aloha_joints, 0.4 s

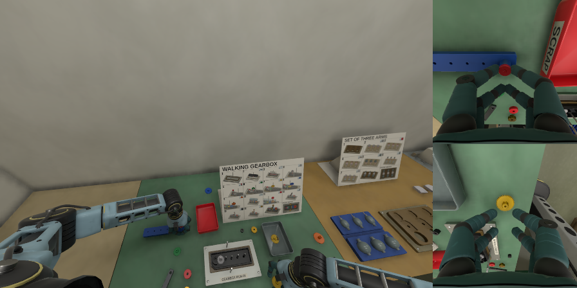R joints 48 61 -107 118 -132 48 52, 248 -188 51, -6 19 -98, -95 -32 0, 23, tips 18 -20 131, 19 20 131, -19 20 131, -19 -20 131. L joints 30 51 -71 99 -126 70 -23, 345 227 42, -10 -3 -99, 32 -95 0, 14, tips 19 15 131, 19 -15 132, -19 -5 128, -19 7 128. Torso joints 831. Base. Camera 136 17 780, 74 15 -66, 20 -98 0
[0.516, 0.883, -1.232, 1.725, -2.198, 1.223, -0.409, 0.13, 0.019, 0.015, 0.131, 0.019, -0.015, 0.132, -0.019, -0.005, 0.128, -0.019, 0.007, 0.128, 0.839, 1.062, -1.866, 2.057, -2.306, 0.846, 0.912, 0.21, 0.018, -0.020, 0.131, 0.019, 0.020, 0.131, -0.019, 0.020, 0.131, -0.019, -0.020, 0.131, 0.831, 0.000, 0.000, 0.000]

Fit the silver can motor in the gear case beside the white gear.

[0.536, 0.908, -1.232, 1.809, -2.192, 1.276, -0.412, 0.00, 0.019, 0.005, 0.127, 0.019, 0.003, 0.124, -0.019, 0.003, 0.124, -0.019, -0.001, 0.124, 0.839, 1.063, -1.866, 2.057, -2.306, 0.846, 0.912, 0.21, 0.018, -0.020, 0.131, 0.019, 0.020, 0.131, -0.019, 0.020, 0.132, -0.019, -0.020, 0.132, 0.831, 0.000, 0.000, 0.000]
